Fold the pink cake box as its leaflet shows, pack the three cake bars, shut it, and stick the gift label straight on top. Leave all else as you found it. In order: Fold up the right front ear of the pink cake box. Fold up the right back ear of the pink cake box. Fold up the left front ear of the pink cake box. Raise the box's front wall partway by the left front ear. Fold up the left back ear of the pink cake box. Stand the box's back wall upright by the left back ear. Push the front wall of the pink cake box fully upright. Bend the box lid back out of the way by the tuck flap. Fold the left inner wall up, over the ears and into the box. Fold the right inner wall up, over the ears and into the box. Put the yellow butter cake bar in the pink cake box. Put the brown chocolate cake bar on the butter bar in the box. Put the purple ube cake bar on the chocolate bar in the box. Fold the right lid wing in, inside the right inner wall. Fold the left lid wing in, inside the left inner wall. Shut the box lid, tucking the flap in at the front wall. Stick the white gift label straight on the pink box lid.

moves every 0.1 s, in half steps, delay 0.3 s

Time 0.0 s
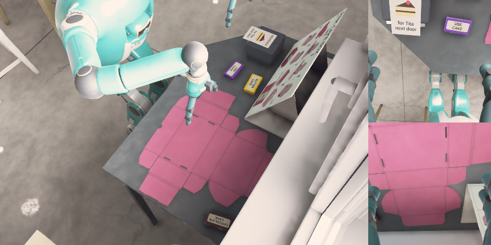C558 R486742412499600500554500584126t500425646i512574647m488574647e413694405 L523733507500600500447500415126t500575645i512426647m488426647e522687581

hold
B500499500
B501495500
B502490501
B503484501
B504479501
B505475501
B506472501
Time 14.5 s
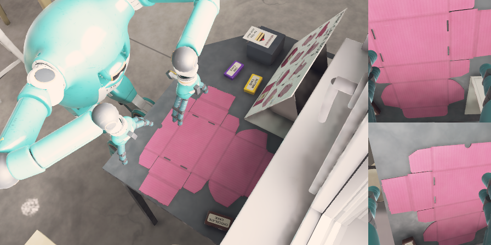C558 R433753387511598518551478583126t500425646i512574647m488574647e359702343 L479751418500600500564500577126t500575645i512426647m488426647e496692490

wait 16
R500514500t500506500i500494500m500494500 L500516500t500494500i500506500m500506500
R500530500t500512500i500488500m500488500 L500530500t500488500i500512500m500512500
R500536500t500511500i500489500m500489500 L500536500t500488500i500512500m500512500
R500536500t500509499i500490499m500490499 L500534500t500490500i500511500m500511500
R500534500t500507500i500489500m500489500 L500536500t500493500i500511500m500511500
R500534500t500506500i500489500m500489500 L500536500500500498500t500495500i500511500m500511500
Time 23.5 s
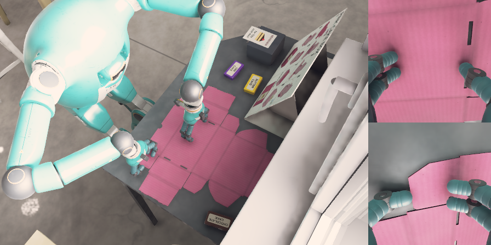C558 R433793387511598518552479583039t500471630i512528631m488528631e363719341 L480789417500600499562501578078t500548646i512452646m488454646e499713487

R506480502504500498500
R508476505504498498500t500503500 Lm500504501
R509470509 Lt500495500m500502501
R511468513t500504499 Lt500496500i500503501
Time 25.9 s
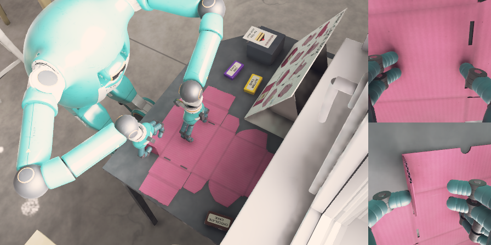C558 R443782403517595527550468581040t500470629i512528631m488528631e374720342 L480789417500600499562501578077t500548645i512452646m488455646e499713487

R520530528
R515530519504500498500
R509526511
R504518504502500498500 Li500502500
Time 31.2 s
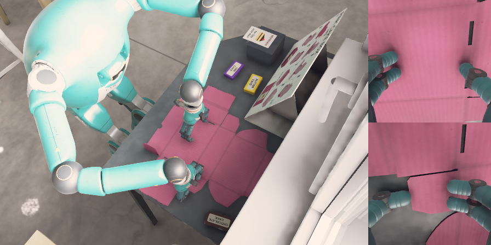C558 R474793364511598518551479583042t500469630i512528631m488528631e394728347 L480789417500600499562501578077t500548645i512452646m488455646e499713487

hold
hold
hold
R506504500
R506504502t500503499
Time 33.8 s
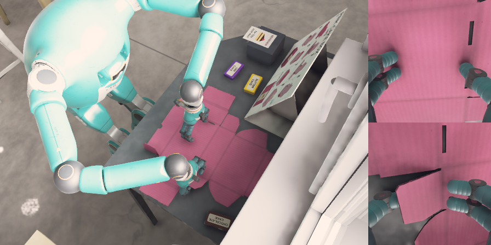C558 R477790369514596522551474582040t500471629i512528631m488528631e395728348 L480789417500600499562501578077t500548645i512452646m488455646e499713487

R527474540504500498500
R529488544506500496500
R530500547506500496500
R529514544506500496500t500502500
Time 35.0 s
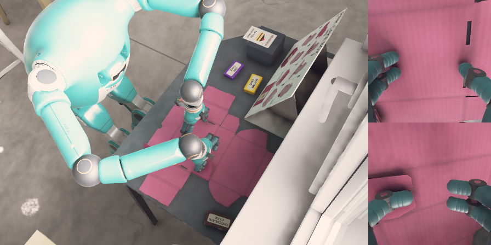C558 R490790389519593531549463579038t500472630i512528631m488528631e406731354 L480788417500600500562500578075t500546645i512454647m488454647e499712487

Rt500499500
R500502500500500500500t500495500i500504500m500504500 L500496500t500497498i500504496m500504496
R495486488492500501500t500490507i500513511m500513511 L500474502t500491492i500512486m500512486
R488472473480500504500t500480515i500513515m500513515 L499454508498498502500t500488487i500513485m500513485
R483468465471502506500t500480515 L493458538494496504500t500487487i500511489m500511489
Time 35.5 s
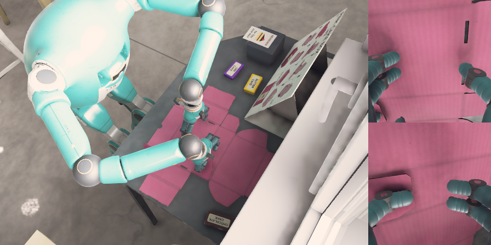C558 R490790389519593531549463579039t500472630i512528631m488528631e406731354 L480787417501600500562499578076t500547645i512454647m488454647e499711487

R476476468469502508500t500487509i500504506m500504506 L488476573489492507500t500491491i500504495m500503495
R459480483475502512500i500503502m500503502 L485490593487490509500i500503499m500503499e530488607
R440480501481500515500t500503500i500503501m500503501 L482498597487488511500t500500503i500501499m500501499e523488614
R430480521489496515500t500506499 L480504597487488511500i500505498m500506498
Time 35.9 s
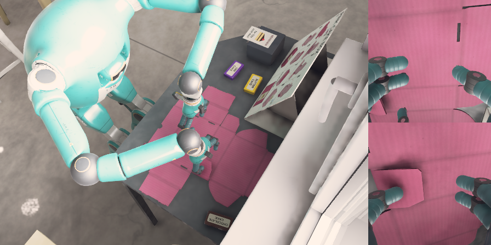C558 R487785383516597516551478583073t500451644i512542645m488542645e405725353 L479779423499600497561503579046t500532632i512469632m488469632e502707498

R433484537495490516500t500505499 L481510593487490511500t500502500i500501500m500502500
R454490555495480512500 L486526573489492509500t500499497
R477498566493472508500e529492516 L490544549494494506500t500498497i500499501m500499501
R491518563494470506500e538502523 L496554524t500497497i500503499m500503499
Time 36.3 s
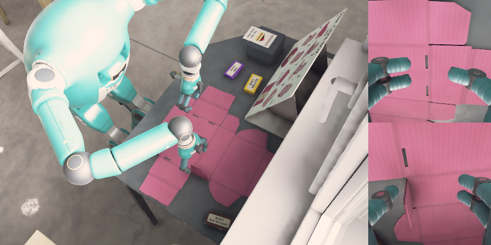C558 R476781383508600505551492586076t500452646i512544646m488544646e403721351 L476779440493599488554514583042t500531633i512472630m488472630e506706516

R496536550496474504500e532514521 L500550506t500499499i500501500m500499500
R498548530498484502500 L500532500i500499500m500499500
R499550510
R502538502 Li500499500
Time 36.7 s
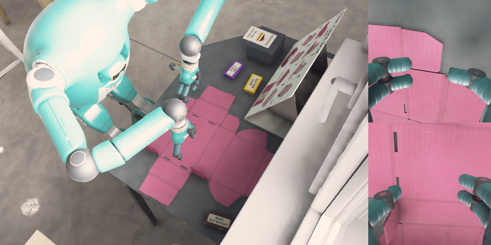C558 R469782397501600500533500594073t500454645i512545646m488545646e408721354 L474788452490598482549521584038t500529629i512473630m488474630e506711529

R500526500
R500516498
hold
hold
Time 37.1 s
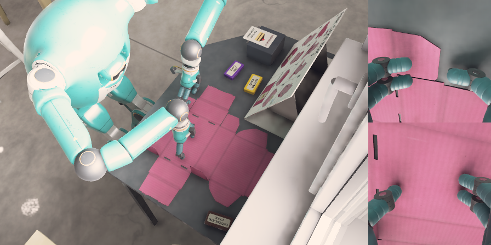C558 R469790400500600500528500596072t500454645i512544646m488544646e409725355 L474791452490598482550521584040t500529629i512472630m488472630e506712529

Rm500502501
Rt500499501i500502502
L502502496
hold
Ri500503501m500503500
Rm500503500
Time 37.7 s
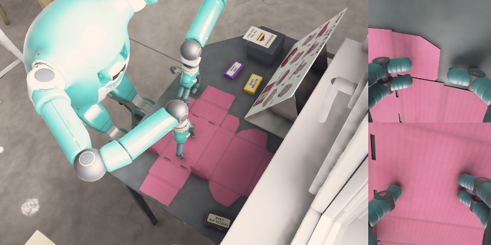C558 R469790400501600501528499596072t500454645i512544646m488544647e409725355 L474791452490598482550521584040t500529629i512472630m488472630e506712529

hold
Ri500504501
R500522498
R500526498
Ri500505501m500501500
Rt500499500
hold
Ri500506501
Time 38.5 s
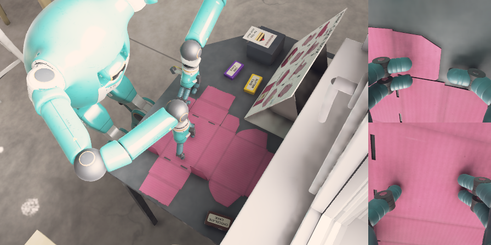C558 R469790400501600501528499596073t500454646i512543646m488545647e409725355 L474791452490598482550521584040t500529629i512472630m488472630e506712529

Rm500501500
R498530496 L500502498
R500532496i500507501 L498504496500498502500
Rm500500501 L496506494
Ri500507502 L498506494500496500500
Ri500508502 L500508496
L502510498
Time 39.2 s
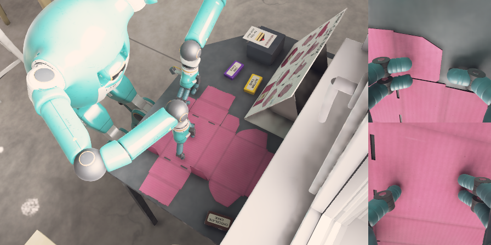C558 R469790400501600501528499596073t500454645i512543646m488546646e409725355 L473791451489598482549521585040t500529629i512472630m488472630e507713528

R500532498498502502500t500499501 L504510498
L504510498
Ri500509501 L502502498t500500501
Ri500510501
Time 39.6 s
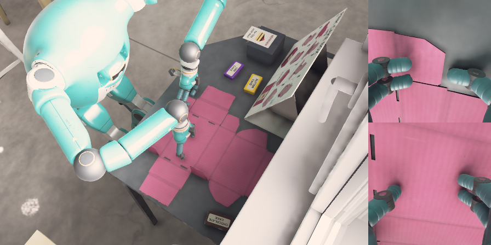C558 R469790400501600501528499596073t500454645i512543646m488545647e409725355 L473793451490598482548521585039t500529629i512472630m488472630e507714527

Rm500500501
Ri500511501
Rm500499500
Ri500512501
Lt500501501
L502502494
Ri500513501 L503502492
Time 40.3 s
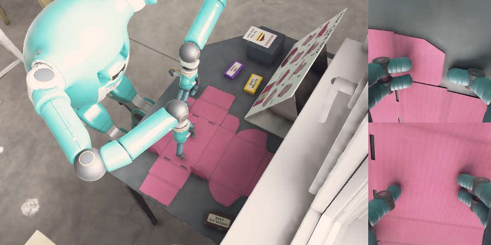C558 R469790400500600501528499596073t500454646i512543646m488545647e409725355 L472793451490598482548521585039t500529629i512472630m488472630e507714527

L501502490
L499502490
Ri500514500 L499502490
L499504490
Ri500515500m500499500 L499504490
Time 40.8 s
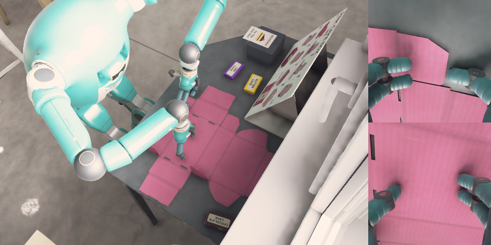C558 R469790400500600501528499596073t500454646i512543646m488545647e409725355 L472792449490598482548521585040t500529630i512472630m488472630e507714526

L504502498t500499500
Rt500500501 Lt500497500
Ri500515501 L504504500
hold
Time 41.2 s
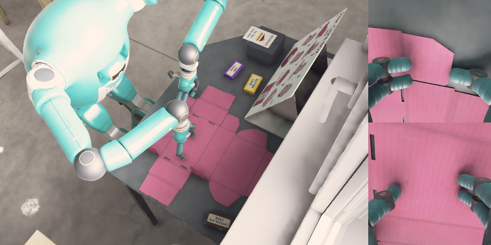C558 R469790400500600501528499596073t500454646i512544646m488545646e409725355 L472792449490598482548521585042t500531630i512472630m488472630e507714525

Ri500515501
Rt500499500 Lt500498499
Ri500516501m500498501
L498504496
hold
Ri500516500m500497500 L496496496498500502500
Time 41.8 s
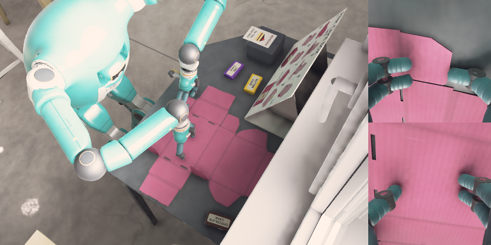C558 R469790400500600501528499596073t500454646i512544646m488546646e409725355 L472792449490598482548521585040t500529630i512472630m488472630e507714525

L496490496t500497500
Ri500517500 L498482494496500502500
L499478492496500504500t500495499
L497472488
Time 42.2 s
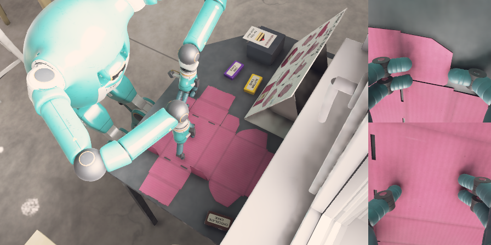C558 R469790400500600501528499596073t500454645i512544647m488545647e409725355 L471792449490598481548521585041t500531630i512472630m488472630e507714526

L495470484
L492470479t500494498
Rt500498501i500518500 L492474477t500493498
L501484492
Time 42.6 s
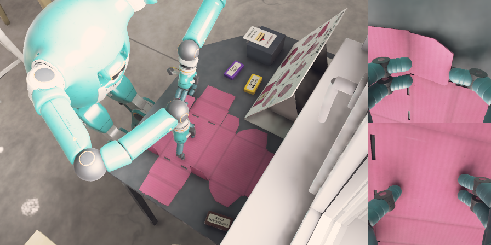C558 R469790400500600501528499596073t500454645i512544647m488545647e409725355 L471787448489597479547523585042t500531630i512472630m488472630e507711526

L511500511
L518522525t500499500
L516538525t500503501
L511546513t500504501
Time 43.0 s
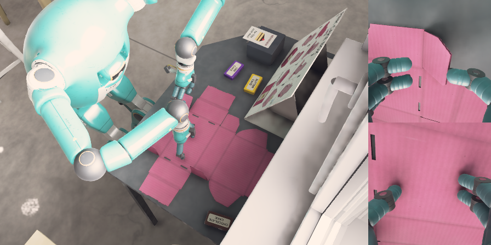C558 R469790400500600501528499596073t500455646i512545647m488544647e409725355 L470782446489597479547524585036t500526628i512472630m488472630e506710526

L502544498e502518494
L492530479e502512468
Rt500497500i500518499 L485510465
Rm500499500 L485488465498500502500
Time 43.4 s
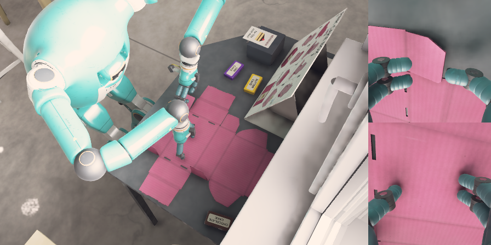C558 R469790400500600501528499596073t500455646i512545647m488544647e409725355 L472789450488597479547524585038t500528629i512472630m488472630e507714529

L488470471494500504500
L490462473494500504500
R498532496t500503501i500499501m500499501 L488462471496500502500
Rt500509500i500487501m500496501 L483468463496500502500
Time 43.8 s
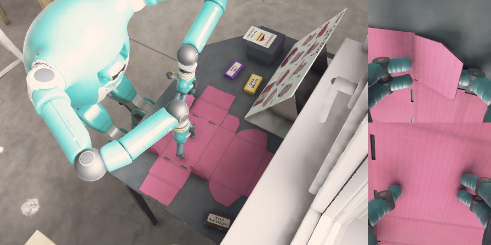C558 R469790400500600501528499596077t500454645i512553646m488543646e409725355 L469790444488597478547525584040t500529629i512472630m488472630e507714523

Rt500515500i500481501m500492501 L477476456494500504500
Rt500522498i500476501m500487500 L476488452494500504500
L476500450496500504500
Rt500517498i500483500m500490499 L478514452496500504500e494510451
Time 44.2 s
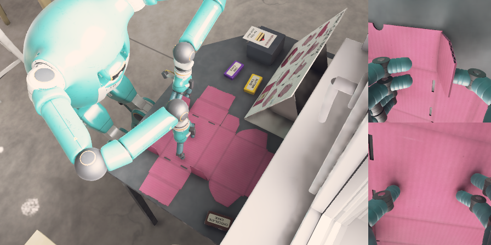C558 R469790400501600500528500596081t500453645i512558646m488543646e410725355 L465782438486596474547530583040t500530630i512472630m488472630e507712517

Rt500507499i500486500m500498500 L481524456496500504500
Rt500500501i500489501m500503501 L485530467496500504500
R496532496t500497501i500491501m500506501 L490532477496500502500t500499500
R496534496t500495501i500493501m500508501 L495528484496500502500
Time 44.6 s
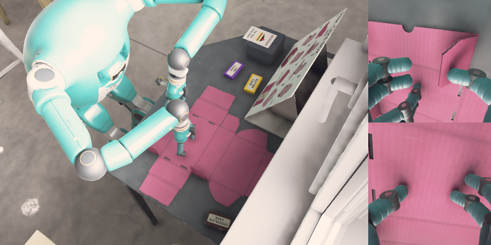C558 R469790400501600501528499596061t500465644i512552646m488533645e409725355 L460782428484594471546534582040t500529629i512472630m488472630e505714508

Rt500494501i500494501m500509501 L497522490t500499500
Rt500493501i500495501m500509501 L500514494
Rt500493502i500496501m500509501
Rt500492502m500509501
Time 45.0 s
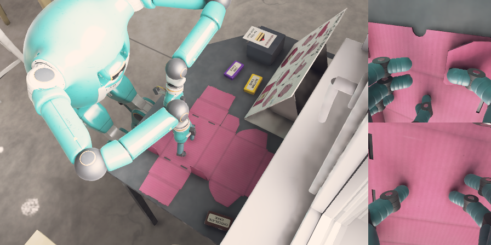C558 R469790400501600501528499596061t500464644i512551645m488533645e409725355 L457788423482593468546536581039t500529629i512472630m488472630e505719504

hold
Ri500497501 L502502500500500500500t500496500i500504500m500504500
L505486512507500492500t500495500i500505500m500505500
Rm500507501 L510472527513500485500
L515470533520500479500i500505500m500505500
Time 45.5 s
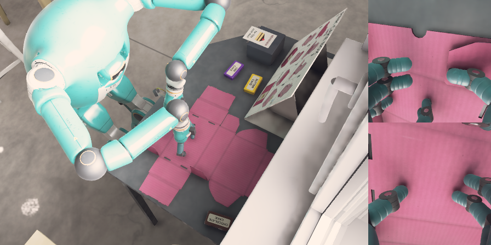C558 R469790400501600500528499596063t500463644i512551645m488537645e410725356 L457789423483593468546536581039t500528629i512472630m488472630e505719504

L519480538524498476500t500498500i500505500m500505500
L521490542522498474500i500505500m500505500
Rt500491501 L522498546516498473500t500497500i500505500m500505500e493466489
L520502548512496475500t500497500i500505500m500505500
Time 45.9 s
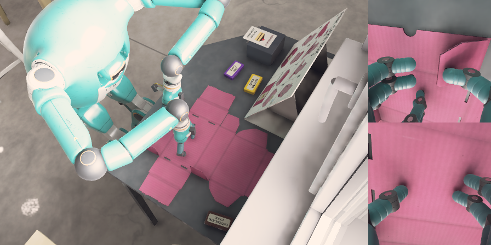C558 R469790400501600500528499596064t500463644i512551645m488538645e410725356 L459784428492597476548525584029t500524629i512477630m488477630e504713503

L519502544510496479500t500496500i500505500m500505500
Rt500492502i500498501 L512504525505498488500t500496500i500505500m500505500
L506502506502500496500t500496500i500505500m500505500
Lt500496500i500505500m500505500
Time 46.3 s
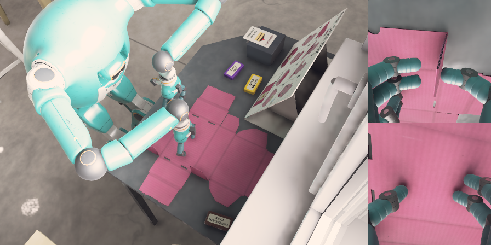C558 R469790401501600501528499596064t500463644i512550645m488538645e410725356 L464783440514598489549503587019t500520629i512484630m488484630e503705501

Lt500496500i500505500m500505500
Lt500496500i500505500m500505500
Lt500496500i500505500m500505500
Lt500495500i500504500m500504500
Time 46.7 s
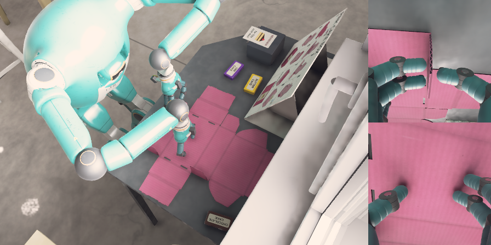C558 R469790400501600500528499596064t500463644i512551645m488538645e410725356 L465783442517598491549500587009t500516629i512490630m488490630e503705501

Lt500495500
Lt500498498i500501499m500502499
L504502496t500494495i500505496m500506496
L513496491500500504500t500490492i500509494m500509494
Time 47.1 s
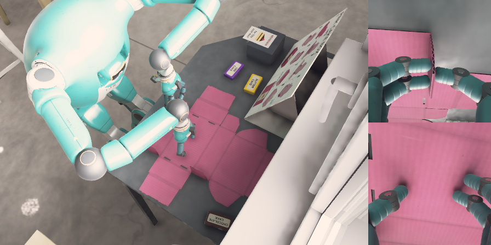C558 R469790400501600500528499596064t500463644i512551645m488538645e410725356 L465783442517598491549500587000t500512630i512494631m488494631e503705501

L523488486497502508500t500489492i500509494m500509493
L531486482497502510500t500489493i500510495m500510494
L536488481497500510500
L536492477497500510500m500510494
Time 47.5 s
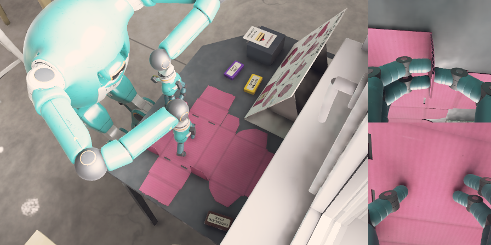C558 R469790400501600500528499596064t500463644i512551645m488538645e410725356 L466782441515598490549501587000t500510629i512495629m488495630e503705503

L538494477497500508500
L538500477497500508500
L538506475495500510500
L538512475495500510500i500508496m500511492
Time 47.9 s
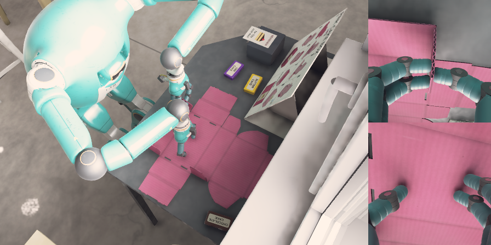C558 R470790400501600500530500596066t500462644i512550645m488540645e410725356 L471780438507599489549506587000t500510629i512496629m488495631e504705507

L536518477495500510500e503514508
R490536497 L532524478497500510500e504516506
L530530480497500510500e502520500
L523538484497500508500
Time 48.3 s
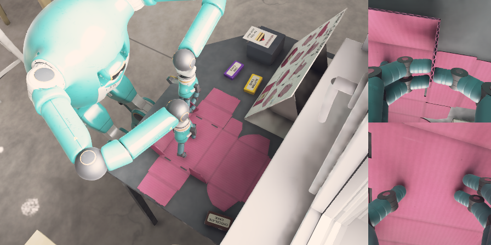C558 R470790400502600500529500596067t500461644i512550645m488540646e410725356 L478780434500599487549511586000t500511628i512496629m488495631e505708509

L517540487498500506500
L507534492t500490496i500509497m500512491
hold
hold
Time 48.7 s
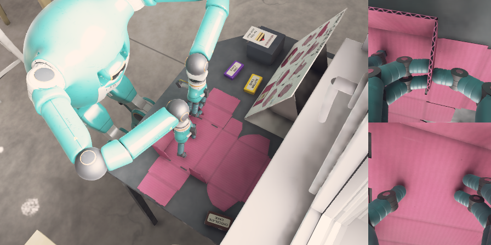C558 R470790400502600500529500596067t500461644i512549645m488540646e410725356 L483784431494599485549516586000t500510627i512495629m488494631e506711510

hold
L496514500t500495498i500505498m500507495
L496512500t500501500i500501500m500501500
L496510500t500502500i500499500m500499500
L500508500t500503500i500497500m500497500
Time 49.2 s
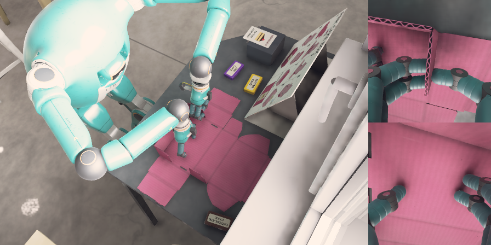C558 R470790400502600500529500596067t500461644i512549645m488540646e410725356 L484786430494599484549517586000t500510627i512495629m488494631e506712510

L519500493500500498500t500503501i500496500m500495500
L537494487500500496500t500508501i500490500m500488499
L553488484500500496500t500516502i500482501m500482500
L565486485500500496500m500483500
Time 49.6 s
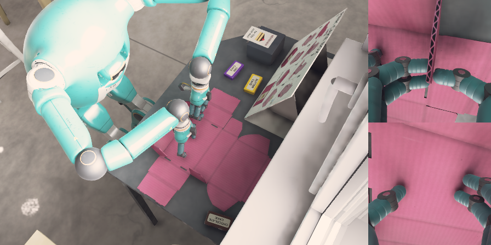C558 R470790400501600500529500596067t500461644i512549645m488540646e410725356 L485786430494599485549516586004t500513627i512492629m488492631e506712509

L581490492498500502500t500509501i500487501
L588498499495500508500
L588510505495500510500e503514514
L572522504495500508500
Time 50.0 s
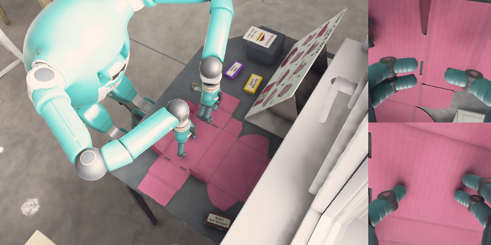C558 R470790400502600500529500596067t500461644i512550645m488540646e410725356 L498784427495599484549516586036t500528629i512476631m488474631e506712510

L544536501
L518544499
L504532498500500500500
hold
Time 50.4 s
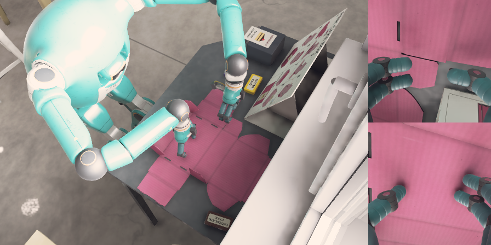C558 R470790400501600500529500596067t500461644i512549645m488540646e410725356 L513787428490598481548521585040t500529629i512472631m488472631e506717511

hold
hold
L502502496
L505502492500502500500
L507502489500504500500
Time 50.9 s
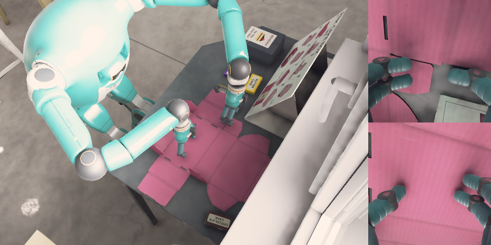C558 R470790400501600500529500596067t500461644i512549645m488540646e410725356 L513791428490598481548521585040t500529629i512472631m488472631e506719511

L507504487500504500500
L505504486502504500500
L505502488502504500500
L507502489500504500500
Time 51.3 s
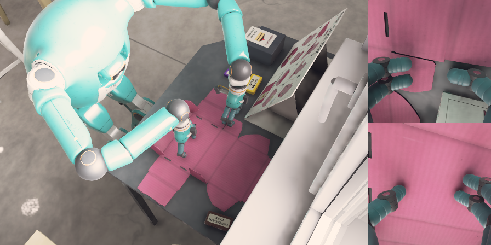C558 R470790400501600500529500596067t500460644i512549645m488540646e410725356 L514791427490598481550522584040t500529629i512472631m488472631e506719509

L507504489500504500500
L507504487500504500500
L507502487500504500500
L505504490
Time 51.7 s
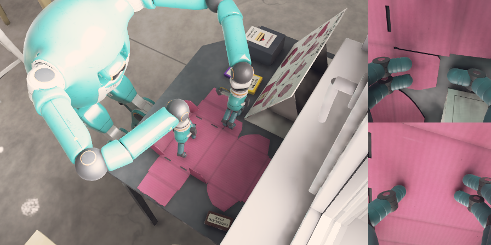C558 R470790400501600500529500596067t500460644i512549645m488540646e410725356 L515792425489598482552521583040t500529629i512472631m488472631e505720506

L504508494
L502510498
L502512498
L502512498
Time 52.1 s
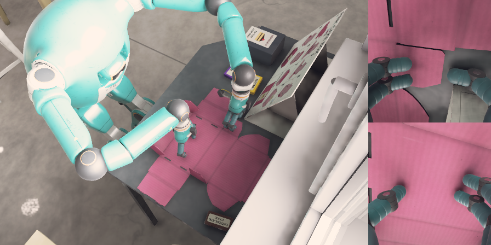C558 R470790400501600500529500596067t500461644i512549645m488540646e410725356 L516792423489598482554521582040t500529629i512472631m488472631e505721504

L502502498t500500501
hold
Lt500500502
hold
